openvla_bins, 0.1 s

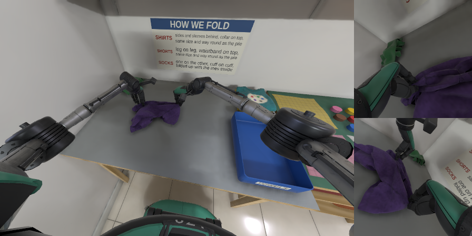R 12 -86 688, -6 58 81, -72 -58 37, 0, tips 15 37 125, 21 50 126, 3 48 126, -13 47 122, -28 49 110. L -208 -94 724, 5 72 69, 24 66 -71, 0, tips 15 -37 125, 22 -51 126, 4 -52 126, -13 -47 122, -28 -49 109. Base. Head 9 43. Camera 527, -2 -65 -76

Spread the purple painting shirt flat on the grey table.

129 127 127 128 128 128 0 128 128 128 128 128 128 128 128 128 128 128 128 128 128 128 128 127 126 130 130 130 0 128 128 128 128 128 128 128 128 128 128 128 128 128 128 128 128 128 128 128 128
